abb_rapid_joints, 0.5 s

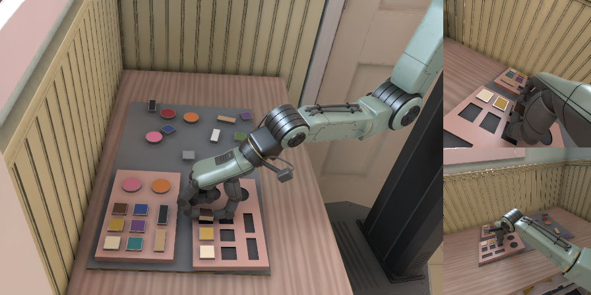R joints -18 7 97 -11 -57 33, 646 182 30, 17 21 -96, 98 -15 14, 14, tips 23 33 128, 24 78 130, 8 54 78, -14 51 69. Torso joints 631. Camera 782 713 706, -21 -73 -65, -98 20 9
MoveAbsJ [-18.3,6.6,96.7,-10.5,-57.4,32.7], vmax, fine, tool0;
g_MoveTo 13.5;
Set_thumb [22.5,32.9,128.3];
Set_index [23.6,77.5,130.4];
Set_middle [8.0,53.5,78.2];
Set_ring [-14.1,50.6,68.9];
Set_torso [631.5];

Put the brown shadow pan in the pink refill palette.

MoveAbsJ [-18.2,6.1,96.7,-10.5,-56.8,32.7], vmax, fine, tool0;
g_MoveTo 11.8;
Set_thumb [22.5,33.9,128.3];
Set_index [23.6,76.5,130.4];
Set_middle [8.0,53.1,78.5];
Set_ring [-13.6,50.3,69.4];
